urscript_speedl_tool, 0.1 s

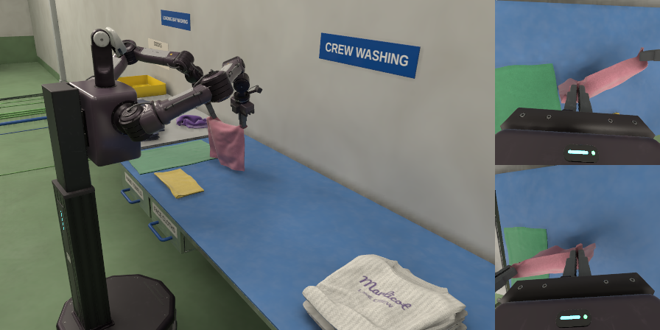R -9 564 1800, 4 95 31, 63 21 -74, 4. L -147 562 1909, 41 91 0, 36 -16 -92, 4. Base. Camera 1629, 1 39 92, 100 -2 0

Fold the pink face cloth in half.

speedl(in_tool([-0.086, 0.004, -0.115, 0.05, 0.03, 0.12]), a=5) # right
rq_move(255) # right
speedl(in_tool([-0.005, 0.043, -0.096, -0.03, -0.18, 0.15]), a=5) # left
rq_move(255) # left
set_base([0.000, 0.000, 0.00])
